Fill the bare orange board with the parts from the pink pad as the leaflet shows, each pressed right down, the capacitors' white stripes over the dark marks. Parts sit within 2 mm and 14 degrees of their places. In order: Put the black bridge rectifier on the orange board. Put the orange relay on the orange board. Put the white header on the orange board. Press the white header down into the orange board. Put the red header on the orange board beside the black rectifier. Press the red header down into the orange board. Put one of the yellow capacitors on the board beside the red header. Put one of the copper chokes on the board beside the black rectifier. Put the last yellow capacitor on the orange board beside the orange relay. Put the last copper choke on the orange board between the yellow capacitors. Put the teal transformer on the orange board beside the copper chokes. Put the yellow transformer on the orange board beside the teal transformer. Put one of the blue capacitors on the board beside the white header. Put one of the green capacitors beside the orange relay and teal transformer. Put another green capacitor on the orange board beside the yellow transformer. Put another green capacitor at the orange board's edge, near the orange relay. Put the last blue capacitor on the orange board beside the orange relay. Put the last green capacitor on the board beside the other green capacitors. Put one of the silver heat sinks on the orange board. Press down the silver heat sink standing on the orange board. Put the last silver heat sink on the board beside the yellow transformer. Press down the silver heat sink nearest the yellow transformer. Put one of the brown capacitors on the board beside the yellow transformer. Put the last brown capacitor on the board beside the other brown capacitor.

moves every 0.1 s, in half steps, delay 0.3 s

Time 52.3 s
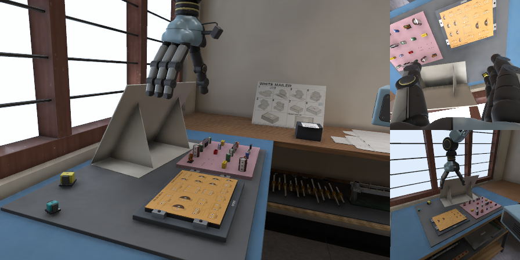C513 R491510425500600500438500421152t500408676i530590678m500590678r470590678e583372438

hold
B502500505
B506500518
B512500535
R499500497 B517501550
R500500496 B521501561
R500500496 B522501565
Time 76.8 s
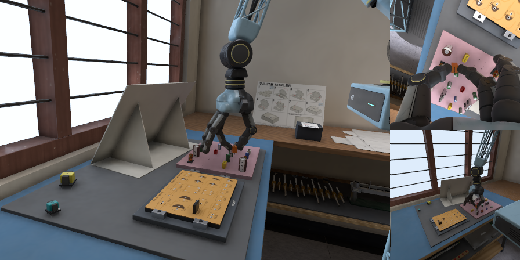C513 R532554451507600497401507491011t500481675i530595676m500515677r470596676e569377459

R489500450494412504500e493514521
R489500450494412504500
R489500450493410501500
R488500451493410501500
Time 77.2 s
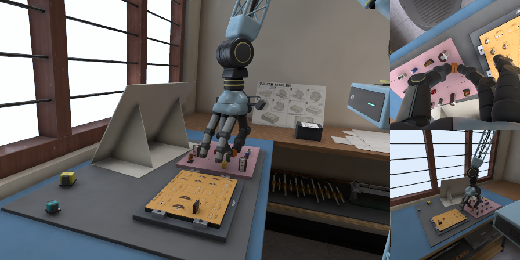C513 R530554440507600497431503427011t500481675i530595676m500515677r470596676e568379462

R488500451493410501500
R489500450492412503500
R489500450492412503500
R489502454494416504500
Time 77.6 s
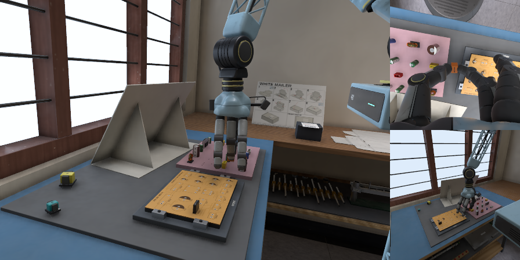C513 R527554430508600498488498401011t500481675i530595676m500515677r470596676e565383466

R494500469497446503500
R497500486
R501500498500498500500
R499500502m500488496r500499500
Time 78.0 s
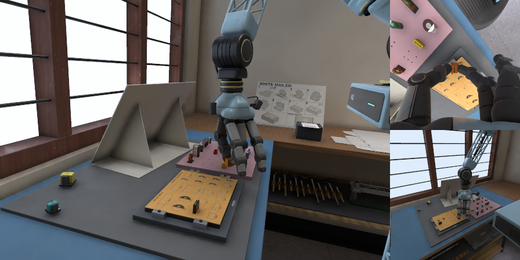C513 R525554420507600498547495412011t500481675i530595676m500515677r470596676e562387470

hold
hold
R497504481497464501500e489520515
R491512459495428502500
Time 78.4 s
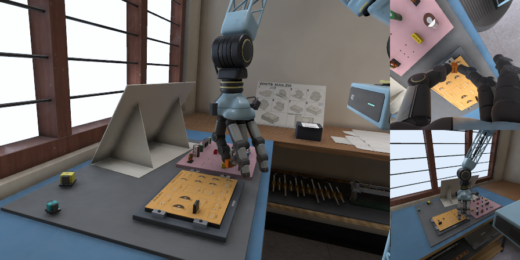C513 R525554419507600498550494414011t500481675i530595676m500515678r470595676e561388470

R489522450493412501500
R489528454495418502500
R494524465495438502500
R496516479497460503500
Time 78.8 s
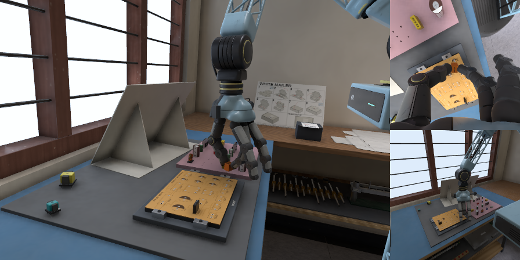C513 R524556414507600498575493434011t500481675i530595676m500515678r470595676e559392472

R498508490499482502500
hold
R498500499500500500500
R500498500
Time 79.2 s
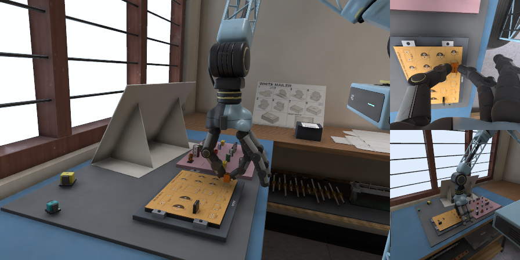C513 R523560408507600498595493468011t500481675i530595676m500515678r470595676e552400474

hold
R502500501499500497500
R500502504501500494500
R499504506501500494500
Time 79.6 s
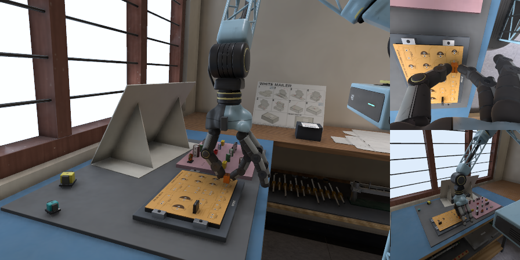C513 R523560408507600498595493469011t500481675i530595676m500515678r470595676e551400473

hold
hold
hold
hold
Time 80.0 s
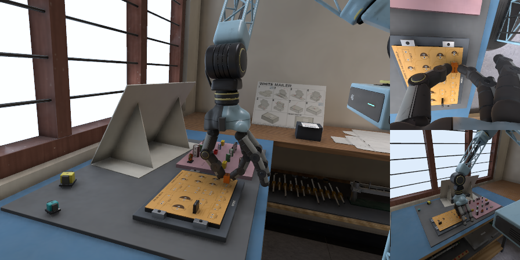C513 R523561409510599498594490469011t500481675i530595676m500515678r470595676e551402475

R501502498
R500504496501500503500
R499506497
R501506498
R500508500
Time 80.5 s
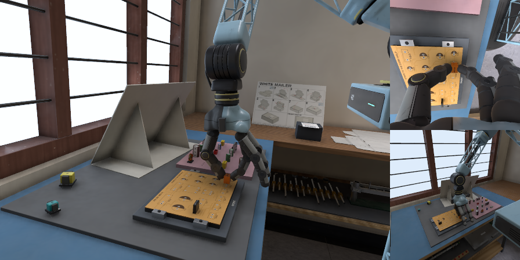C513 R523561408510599498594490469011t500481675i530595676m500515678r470595676e551402475

R500508500
hold
hold
hold
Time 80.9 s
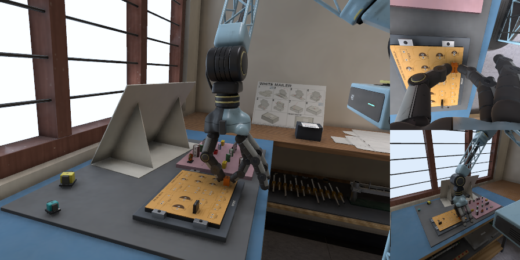C513 R523562408509600498595491469011t500481675i530595676m500515678r470595676e550402473

R500504500
R500506500
hold
R501500498t500506498m500491497
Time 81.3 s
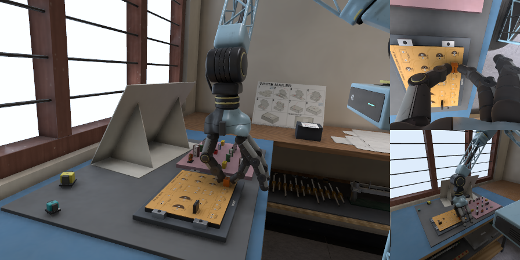C513 R523563408509600498595491469011t500481675i530595676m500515678r470595676e549403473

Rt500502499m500497499
Rt500499500m500501500
hold
Rt500499500
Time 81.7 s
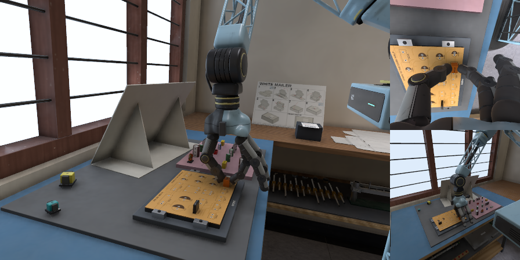C513 R523563408509600498595491469011t500481675i530595676m500515678r470595676e549403473

Rt500499500m500501500
Rt500497500m500503500
Rt500495500m500505500
Rt500496500m500503500
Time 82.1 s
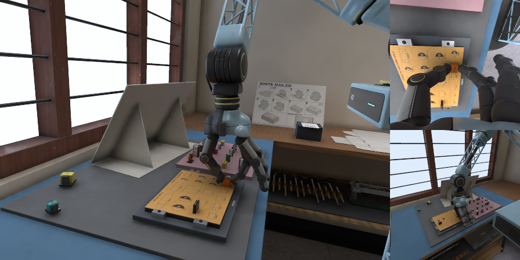C513 R523563408509600498595491469014t500479675i530595676m500517678r470595676e549403473

Rt500498500i500514492m500503500r500515492
R499498502i500517491m500502500r500517491
R499490502i500520488r500517490e507496505
R501480503502502501500i500516489r500516489e515488506
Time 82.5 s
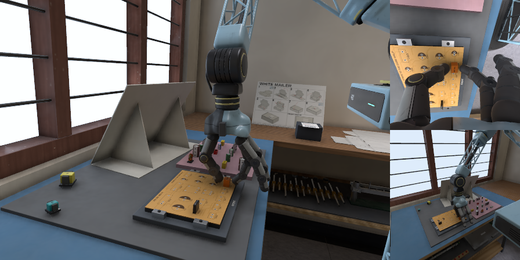C513 R523563408509600498595491469022t500475675i530595676m500521678r470595676e549403473

R508466517502508501500i500512490r500513490e530472511
R515456535502520501500t500498501i500508493m500502500r500509492
R527460568501538503500t500494501m500506500r500504496
R539472595501554503500i500503498m500506500r500505496
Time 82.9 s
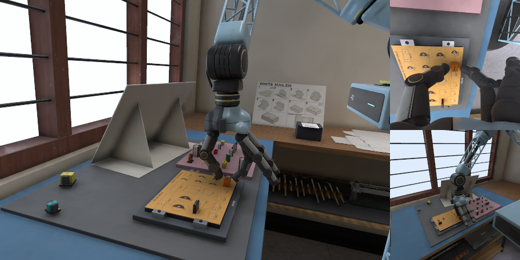C513 R523560408509600499594491468024t500475675i530618663m500523678r470618663e550402474

R547486614502562501500t500495500r500505496
R548494621504566502500r500505496e581458530
R547500623504568502500r500501499e578464527
R549500624502568501500
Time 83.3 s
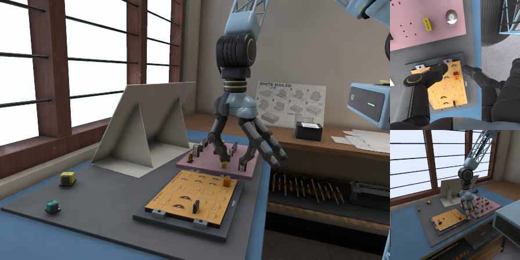C513 R528554420507600498584493447032t500471676i530624657m500527678r470621661e563391477

R550504622502568501500
R549510624502568501500
R548520621502566501500
R548528621501566503500
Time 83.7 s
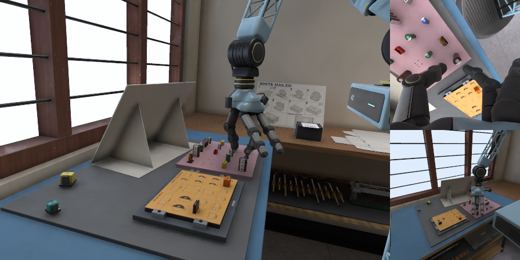C513 R538553448504600496545495411036t500469676i530625657m500529678r470624657e579384483

R547532618501564503500
R544532610500560500500e536518544
R533524584500546500500e527516538
R522516555500530500500e516510522
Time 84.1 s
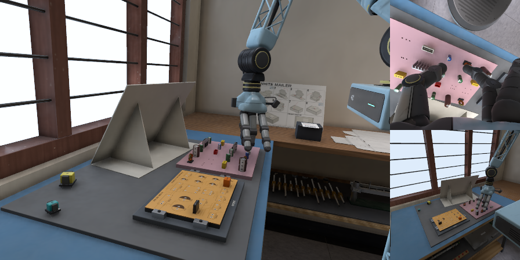C513 R548558473501600495499495400037t500469676i530625657m500529678r470624657e590382489

R510506526502514501500e503502503
Re497500497
hold
hold
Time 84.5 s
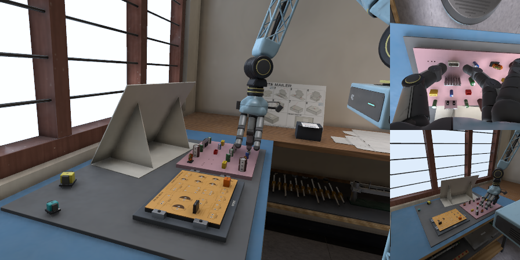C513 R554562488499600494470494405037t500469676i530625657m500529678r470624657e597385497

R499506497
R500514496
R500520496
R499520497
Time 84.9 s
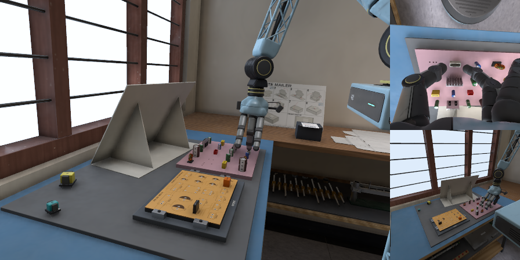C513 R554562489499600495469495405037t500469676i530625657m500529678r470624657e597385497

R500516500500502500500
R500510500t500502500m500498500
Rt500505500m500494500
Rt500505500
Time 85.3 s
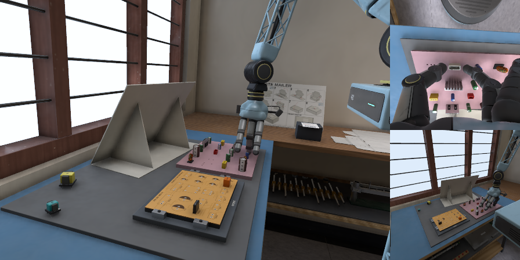C513 R554566488499600495469495405037t500469676i530625657m500529678r470624657e592387497

Rt500501500m500499500
Rt500504499i500499501m500494498r500498501
Rt500507498i500496504m500489496r500495504
Rt500511497i500491507m500484495r500493506
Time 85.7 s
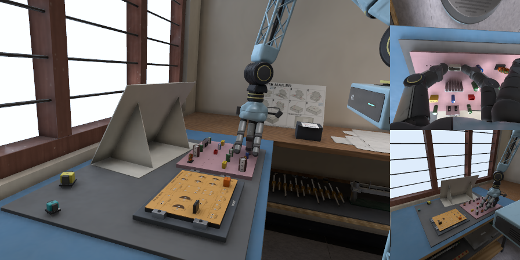C513 R554567488499600495469495405028t500472676i530625657m500524678r470624657e591388497

R500496500i500491507m500486496r500492506
R500490500i500492506r500492506
R500482500t500509497i500492506m500487496r500492506
R499476497t500508498i500492505m500488496r500492505
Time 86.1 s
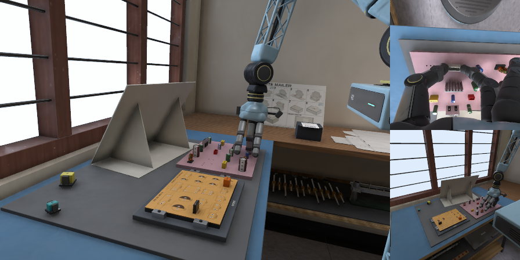C513 R554567488499600495469495405025t500474676i530618662m500522677r470619662e591388497

R488462486t500507498i500492505m500490497r500492505
R476452470t500506498i500492505m500491497r500492505
R451454446t500505498i500492505m500492497r500492505
R431468422i500493504r500492504
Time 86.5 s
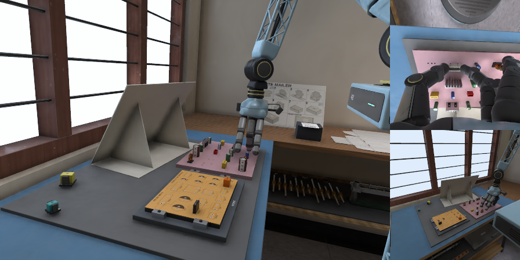C513 R554563488499600495469495405025t500474676i530608669m500522678r470609669e594386496

R416484407i500497502m500493498
R416496403t500506498i500498500m500491497e429508458
R417500401t500508498i500499500m500488496r500497501
R415500400i500499500
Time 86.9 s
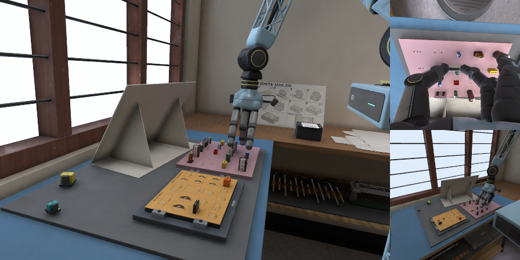C513 R543555475499600495469495405025t500474676i530600674m500522678r470599674e593380489

R414498402i500496501m500487496r500498501
R415502400
R415506400
R414512402t500507498m500489497
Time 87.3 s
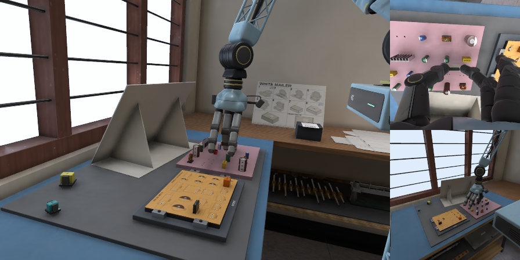C513 R526555455499600495469495405025t500474676i530598675m500522678r470596676e578382480

R417520405m500491497
R424528413t500506498e427542457
R442526432m500492497
R463518455t500505499i500501500
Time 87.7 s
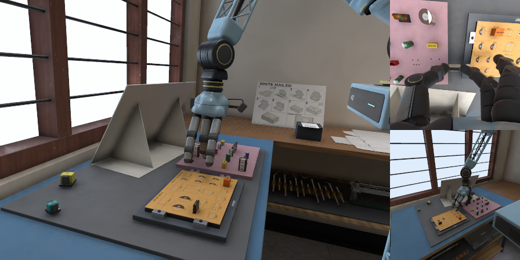C513 R509557435499600495468495405025t500474676i530594676m500522678r470595676e563387469

R483506479i500502500r500501500
Ri500501500
Rt500506498
hold
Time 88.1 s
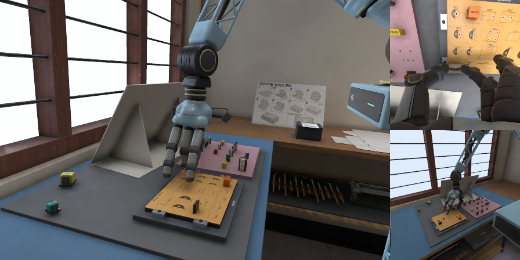C513 R498561423500600495469495405025t500474676i530595676m500523678r470595676e550394462

hold
R500502500500498500500i500499500r500498500
R498504499500496500500t500506498m500491497
R498504499t500507498m500490497
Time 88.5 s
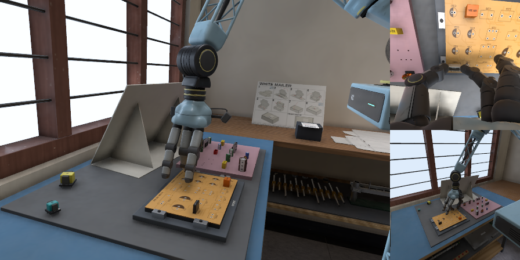C513 R498561422499600495469495405025t500474676i530596676m500522678r470596676e550394461

hold
R499500502
hold
hold
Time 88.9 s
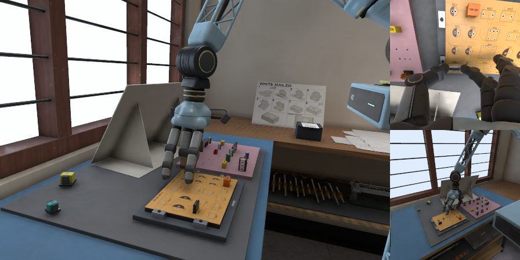C513 R498562422499600495470495405025t500474676i530594676m500523678r470594676e549395462

hold
R501502498
R499504497500502500500
R498504499
R497504501
R499506502
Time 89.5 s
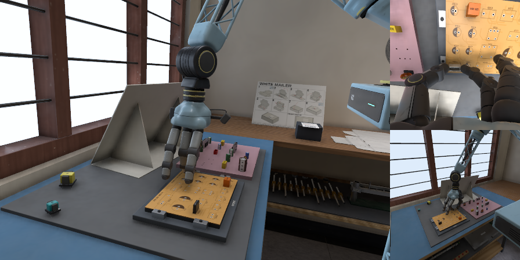C513 R497562422499600495470495405025t500474676i530594676m500523678r470594676e549395462

R500508500
hold
hold
Rt500505499m500492498
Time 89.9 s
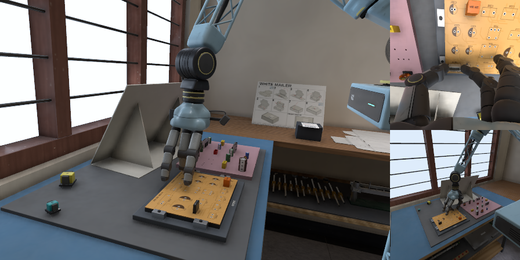C513 R497563422499600495469495405025t500474676i530594676m500523678r470594676e548396461

Rt500502499m500497499
Rt500499500m500501500
hold
Rt500499500
